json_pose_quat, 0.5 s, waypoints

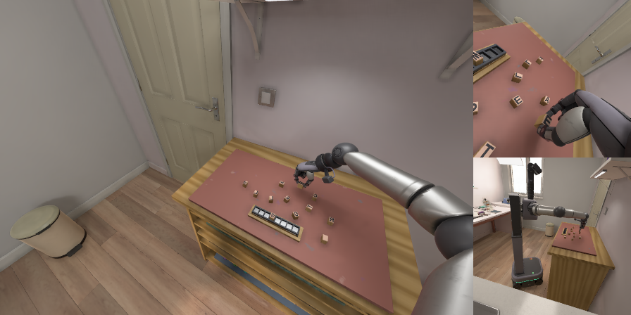R 572 -257 943, -10 -1 -100, 71 70 -8, 9, tips 13 23 104, 13 52 105, 5 37 57, -8 35 51. Base. Head 0 40. Camera 136 -3 1442, 76 0 -64, 0 -100 0
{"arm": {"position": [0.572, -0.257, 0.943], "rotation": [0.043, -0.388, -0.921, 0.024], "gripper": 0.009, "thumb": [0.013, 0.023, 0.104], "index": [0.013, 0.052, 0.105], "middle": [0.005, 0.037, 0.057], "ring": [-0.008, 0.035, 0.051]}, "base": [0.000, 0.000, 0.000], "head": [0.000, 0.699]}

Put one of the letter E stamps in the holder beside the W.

{"arm": {"position": [0.512, -0.167, 0.943], "rotation": [0.054, 0.131, -0.987, 0.074], "gripper": 0.000, "thumb": [0.014, 0.029, 0.103], "index": [0.013, 0.049, 0.104]}, "base": [-0.001, 0.000, 0.000], "head": [0.001, 0.700]}
